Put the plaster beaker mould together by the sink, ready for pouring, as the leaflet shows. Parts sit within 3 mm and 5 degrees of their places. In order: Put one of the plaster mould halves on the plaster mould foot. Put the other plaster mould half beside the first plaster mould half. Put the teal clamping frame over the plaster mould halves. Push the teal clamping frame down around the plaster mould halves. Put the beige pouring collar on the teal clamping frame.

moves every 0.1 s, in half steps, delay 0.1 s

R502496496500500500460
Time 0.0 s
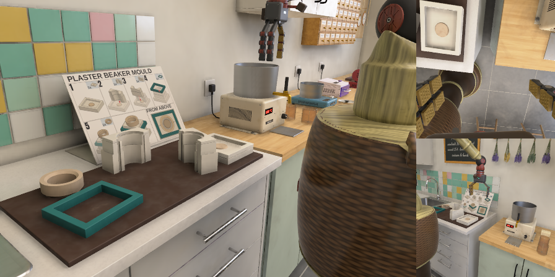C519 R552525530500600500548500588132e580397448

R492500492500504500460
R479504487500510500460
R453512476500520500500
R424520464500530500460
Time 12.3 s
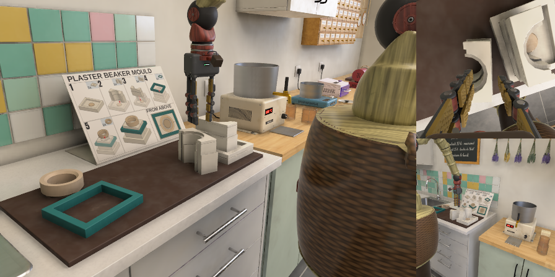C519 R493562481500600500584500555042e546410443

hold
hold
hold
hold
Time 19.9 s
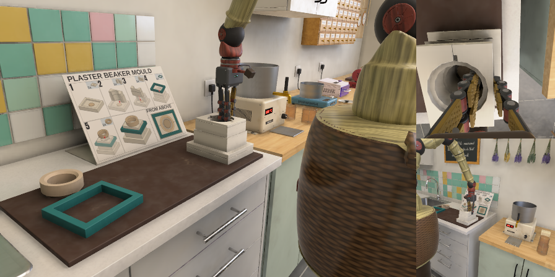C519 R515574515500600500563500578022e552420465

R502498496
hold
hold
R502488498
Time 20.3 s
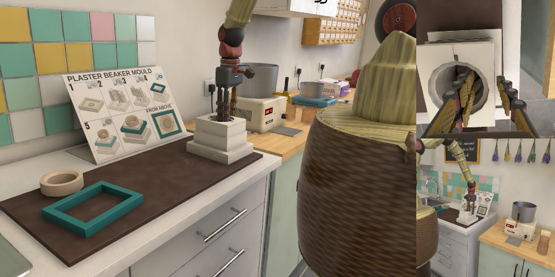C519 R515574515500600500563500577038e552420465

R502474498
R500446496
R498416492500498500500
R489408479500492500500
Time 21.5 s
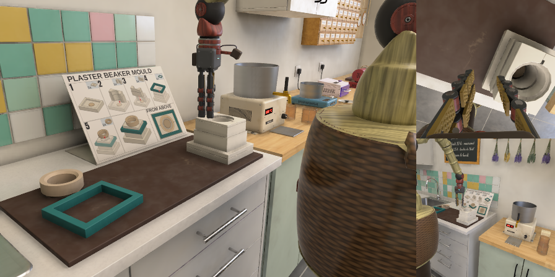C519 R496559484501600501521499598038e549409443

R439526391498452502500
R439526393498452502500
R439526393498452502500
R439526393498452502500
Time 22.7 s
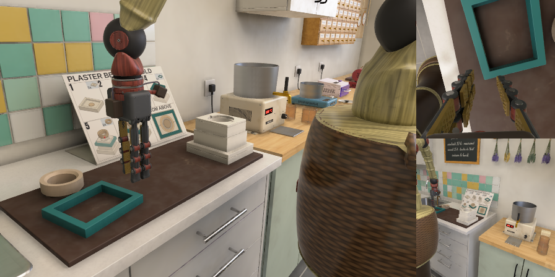C519 R455578415501600501424500565038e519424412

R474508453498478502500
R487502477498488502500
hold
hold
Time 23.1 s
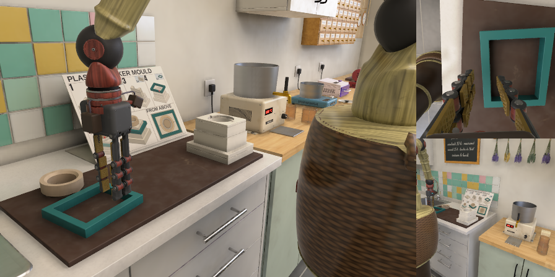C519 R448581403501600501414500551038e514429406

hold
R502498500
hold
hold
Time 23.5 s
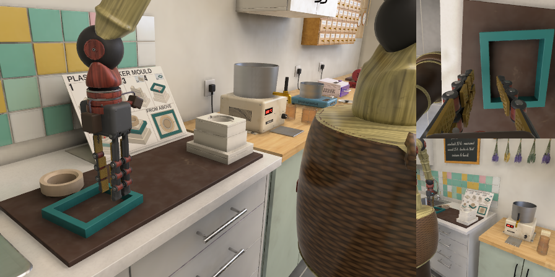C519 R448581403500600500413500550038e514429406

R504496502
hold
hold
hold
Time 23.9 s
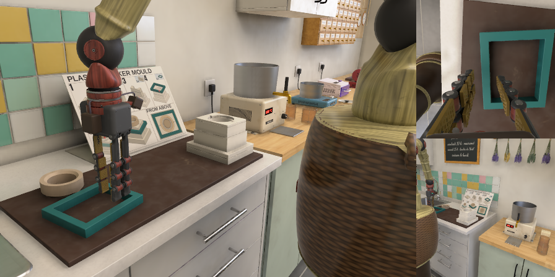C519 R448581403500600500413500550038e514429406

R502510502
R502526504
R504544504
R504554502
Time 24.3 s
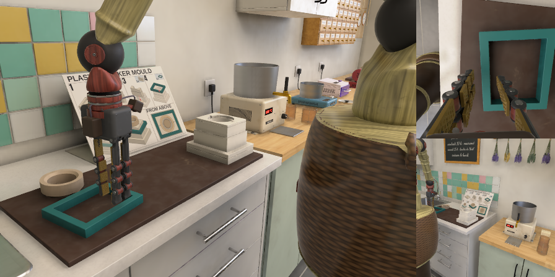C519 R448584403500600500413500550038e512431406

R504546502
R502528500
R504510500
hold
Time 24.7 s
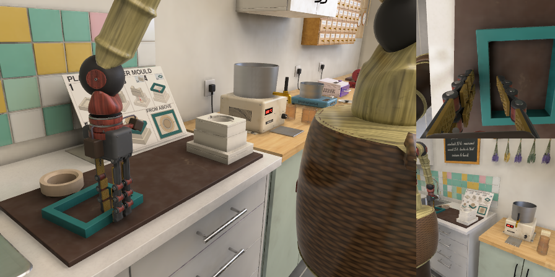C519 R448594404500600500413500550038e508438406

hold
hold
hold
hold
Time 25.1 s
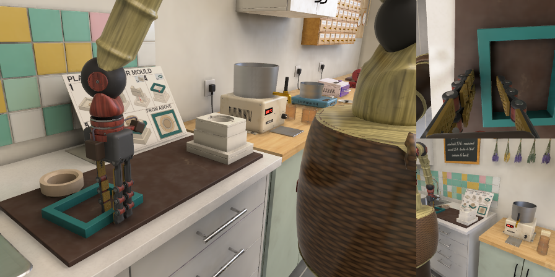C519 R448595403500600500413500550038e508438406

R502496502500500500463
hold
hold
hold
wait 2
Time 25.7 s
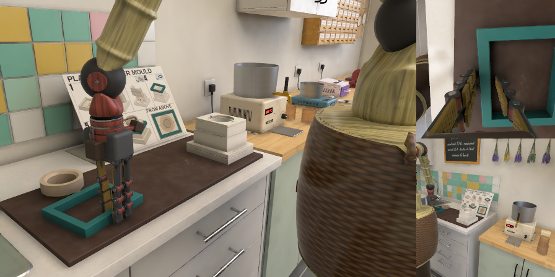C519 R448595404500600500413500550030e508438406

hold
hold
hold
hold
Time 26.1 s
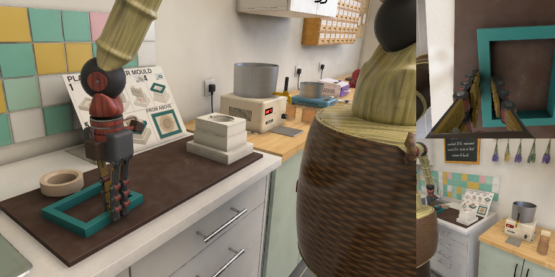C519 R448595404500600500413500550017e508438406

R502488500
R502470500
R506440508500504500500
R517408521500510500500
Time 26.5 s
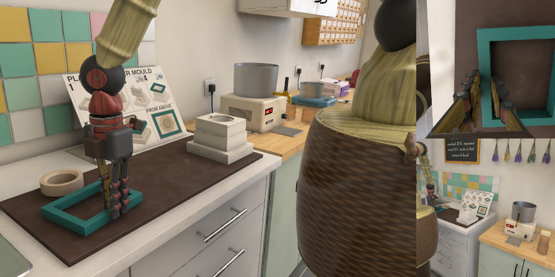C519 R448592403500600500413500550017e509437406

R528400547500522502500
R546414578500538500500
R559438601500548498500
R563456611500554498500
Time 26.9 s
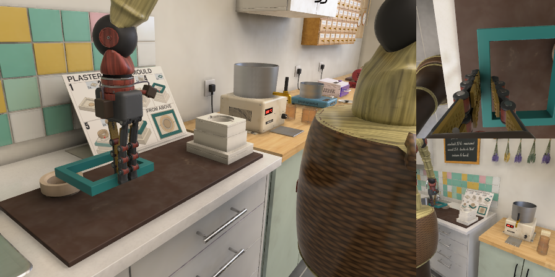C519 R452576410499600500420500561017e520422412

R565466613502556498500
R567468613502558498500
R567468613502558498500
R570466615502556500500
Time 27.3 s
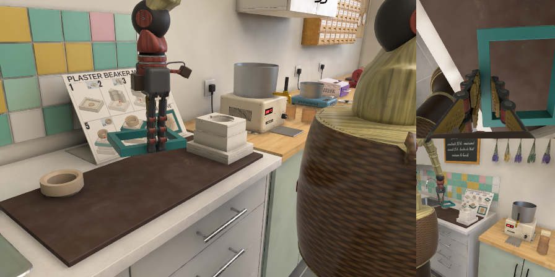C519 R467566437500600499456501590017e532414424

R570466617502556500500
R570468617502558498500
R568468615502558496500
R568468615504556498500
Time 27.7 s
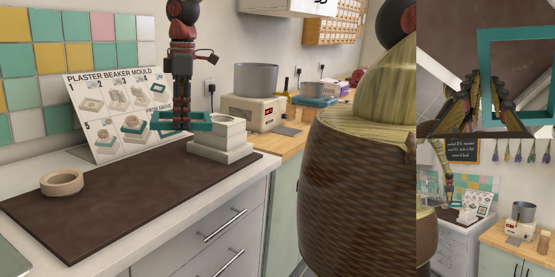C519 R482560462499600498497502600017e543409434

R565468611504554498500
R563470605502552498500
R552484588502544498500
R537510560502530498500
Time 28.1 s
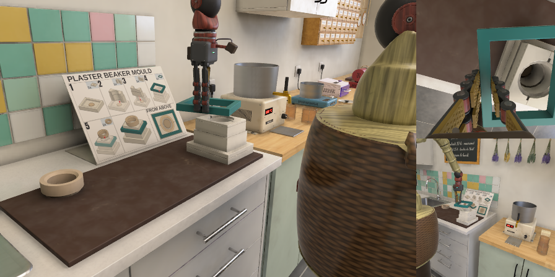C519 R494554483499600499533501594017e552406442

R520534533504516498500
R507550512
R502546500502502500500
R502530498
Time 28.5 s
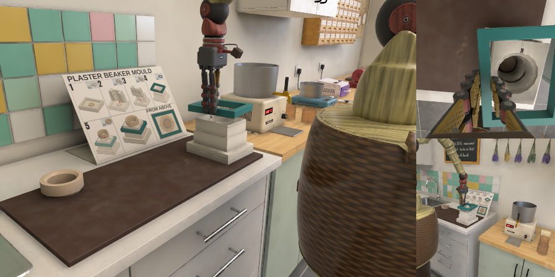C519 R501560495500600499550500586017e550410449

R502512498
R504502498
hold
hold
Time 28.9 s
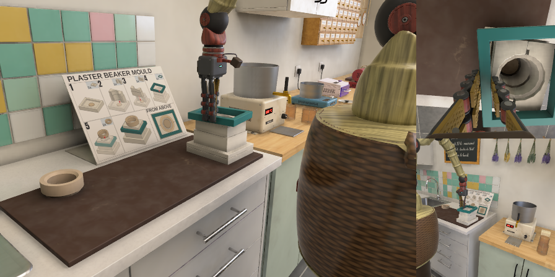C519 R500564494500600500551500586017e549412451

hold
R502498500500500500529
hold
hold
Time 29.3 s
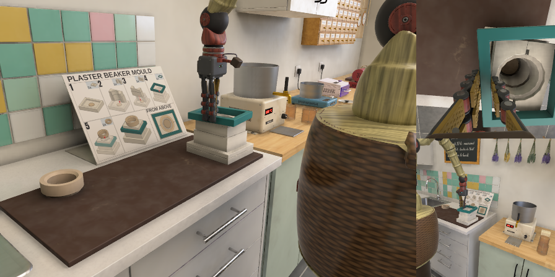C519 R501564494500600500551500586017e549412451

hold
hold
hold
hold
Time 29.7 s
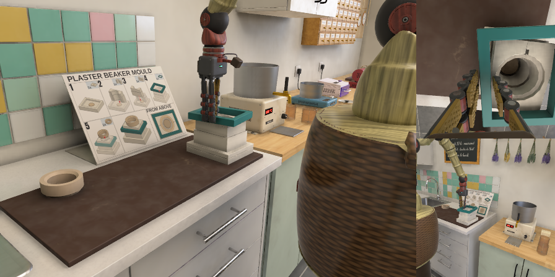C519 R501564494500600500551500586028e549412451

hold
hold
hold
R500496498504500498500
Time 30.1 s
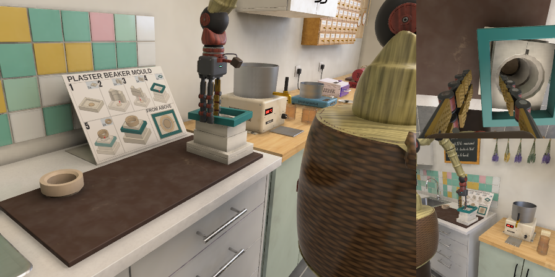C519 R501564494500600500551500586046e549412451

R498492496512500493500
R498492494521500487500
R498494490535500480500
R495496486545500474500
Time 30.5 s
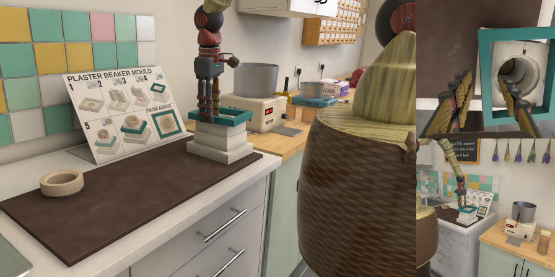C519 R500564494507599511550487585046e547412447

R493498486555500467500
R491500488560500465500
R491502488562500465500
R494502490562500465500
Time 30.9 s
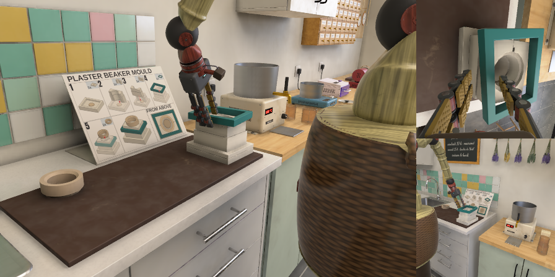C519 R499564492527586543544449574046e536419436

R496504490562500465500
R498506490562498465500
R500510492562498465500
R500510492558498465500
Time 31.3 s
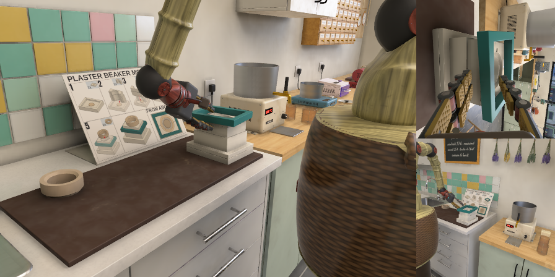C519 R497566489546543577522410537046e515439427

R502508492551500470500
R504506496541500476500
R510504508527498485500
R515502513516498491500
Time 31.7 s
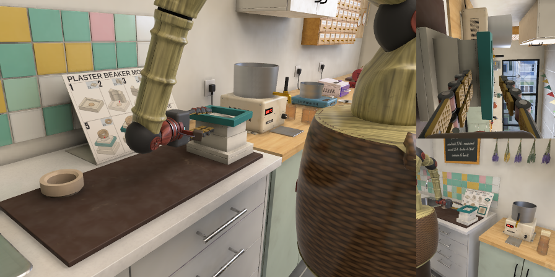C519 R496568488551508586504400507046e501465422

hold
hold
hold
hold
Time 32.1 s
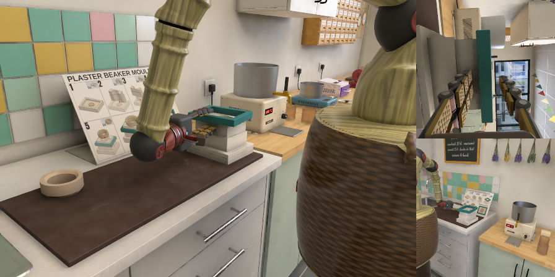C519 R497568489551500586500400500046e500470424

R504498504500502500460
R506498508500502500460
R506496508500502500460
hold
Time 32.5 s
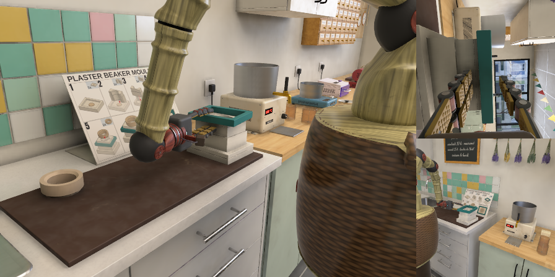C519 R498568490551500586500400500046e500470424

R502496500
hold
hold
hold
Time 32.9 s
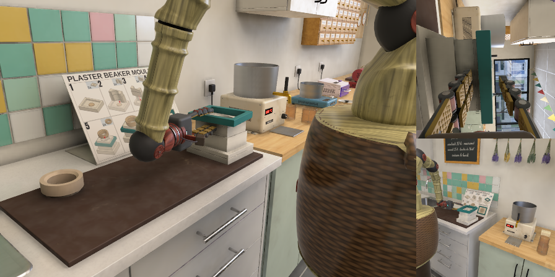C519 R497568490552500586500400500043e500470424

R502492504500504500461
R498486506498510500500
R496486508496516502500
R494486508496518504500
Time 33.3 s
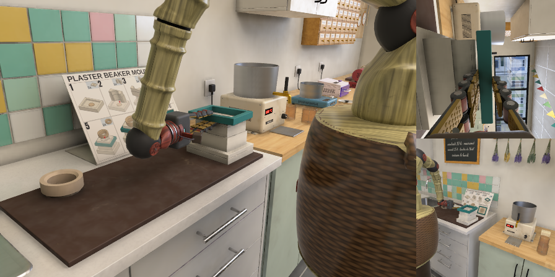C519 R497567491556501583500400501022e500470425

R496490508496514504500
R500494506496508504500
R502498502
R504502500500502500500
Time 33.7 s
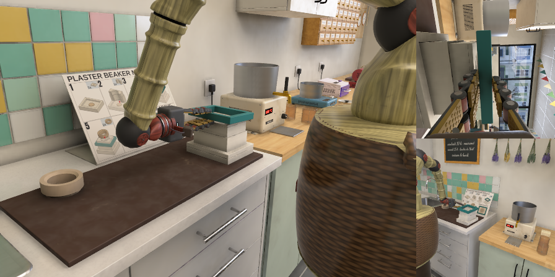C519 R496566492563505578503400504021e500468428

R504504500
R502504500
R500504498
R500504498502498500500
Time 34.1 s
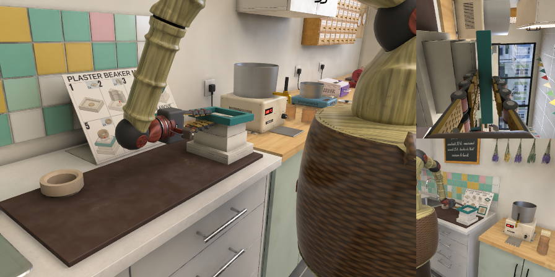C519 R496567492564505577503400504021e499470429

R500506498504498498500
R502510498504498496500
hold
R502500500502498500500
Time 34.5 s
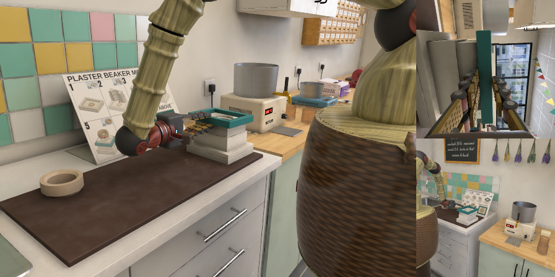C519 R495569492564501577501400501021e498474429

hold
hold
R502506500
R502518500502498498500
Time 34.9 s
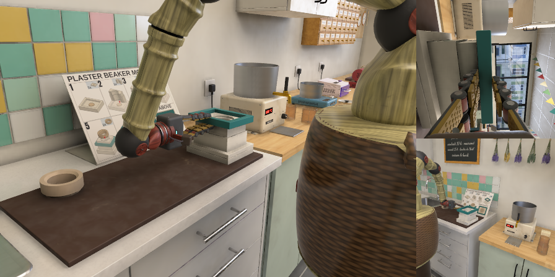C519 R495570492564501577501400501021e498475429

R502530500
R502534500
R502528500
R502518500
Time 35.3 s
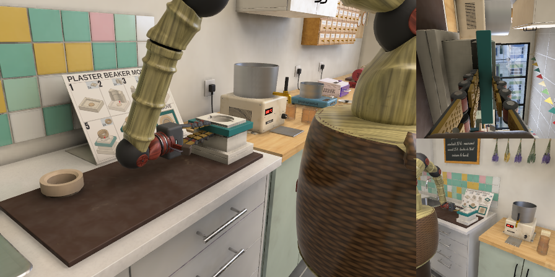C519 R495577492564499577500400500021e496481429

hold
hold
R502498502498500502500
hold
R504498500498500502540
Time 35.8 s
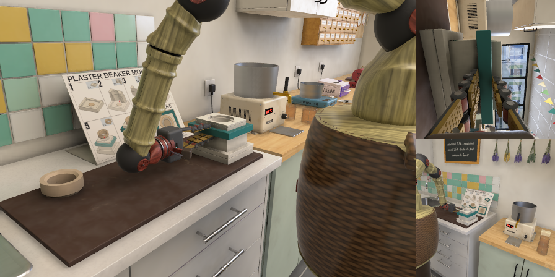C519 R495578492564499577499400499021e496484429

R504498500498500502540
R504496500498500502540
R502496502498500500540
R502496502500500500540
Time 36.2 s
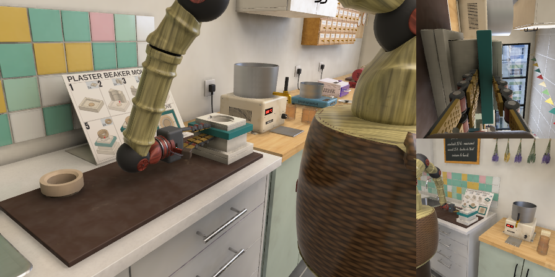C519 R495578492564499577500400500024e496484429

R504498500500500500540
R502496498500500500540
R494490490500500502540
R487484481498500502540
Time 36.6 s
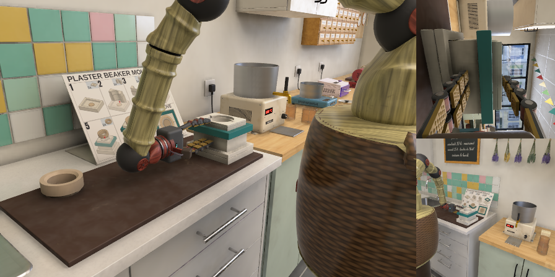C519 R495578492563499577499400500061e496484429

R485482479492500506540
R489484482483500515537
R496484492467500526500
R500486498456502536500
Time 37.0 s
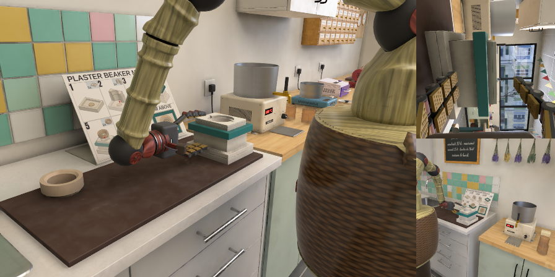C519 R492576487563508577505400506097e497477426

R494488494448502543500
R481492487444502545500
R450496468448502545500
R420498450452500540500
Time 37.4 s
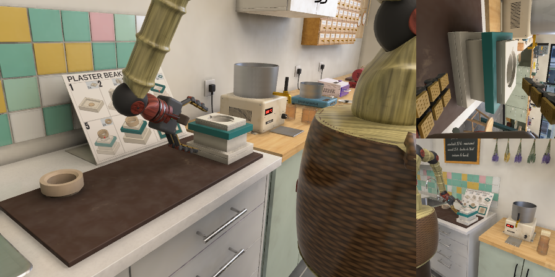C519 R490574486554552566532415541116e508449428

R399502437461500532500
R391506433469500523500
R391508433473500521500
R393506435473500521500
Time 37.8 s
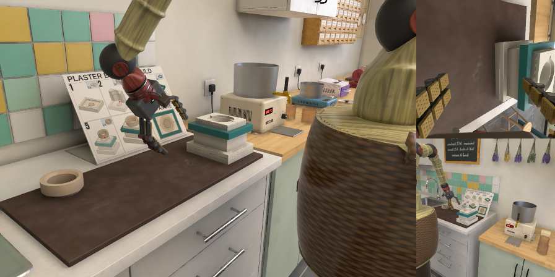C519 R469575473538580547550439562116e511441426

R395506433473498521500
R395506433473498521500
R393506431473500521500
R391506431473500521500
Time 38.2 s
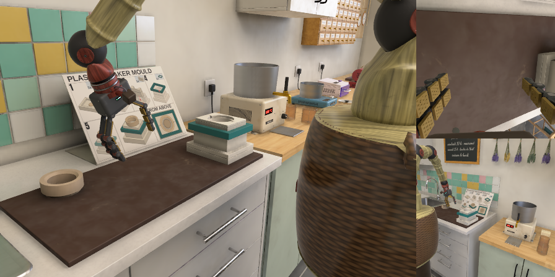C519 R448577460527590533556457571116e506443424

R391508431473498523500
R395508433473498523500
R403506439475498519500
R415504444477500517500
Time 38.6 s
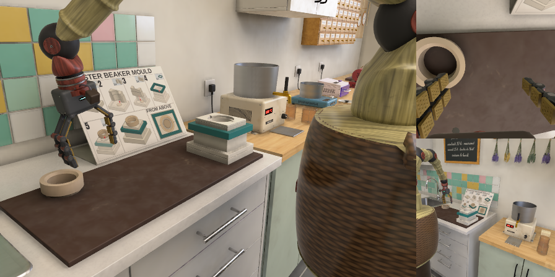C519 R421579443510599513561483578116e500449422

R438502459483500515500
R465500476488500511500
R487500489
hold
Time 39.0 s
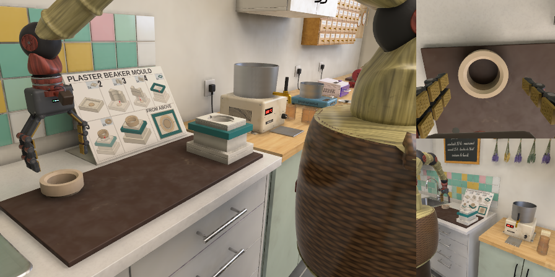C519 R406580434501600501561498579116e496455422

hold
hold
hold
hold
hold
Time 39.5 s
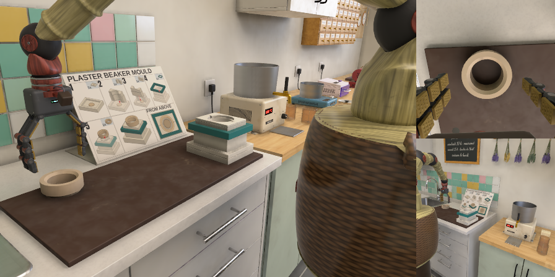C519 R406580434500600500561500579116e496456422

R504494502
hold
hold
hold
R506512500
